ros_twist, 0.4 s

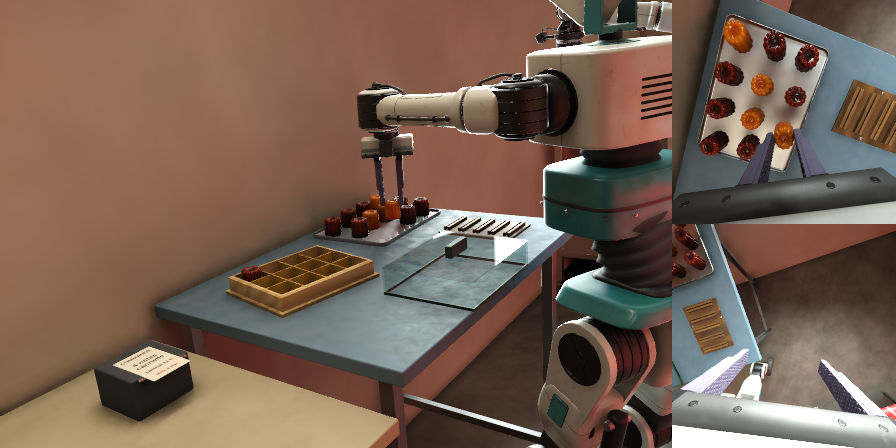R 447 -288 256, 0 0 -100, 0 -100 0, 128. L 596 181 88, 0 0 -100, -59 -81 0, 36. Base. Camera -806 1012 508, 87 -41 -28, -45 -89 -10

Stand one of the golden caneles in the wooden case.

right_twist: {linear: {x: 0.000, y: 0.000, z: 0.000}, angular: {x: 0.00, y: 0.00, z: 0.00}}
right_gripper: {position: 0.128}
left_twist: {linear: {x: -0.082, y: 0.173, z: 0.057}, angular: {x: 0.00, y: -0.01, z: 0.04}}
left_gripper: {position: 0.035}
cmd_vel: {linear: {x: 0.000, y: 0.000}, angular: {z: 0.000}}
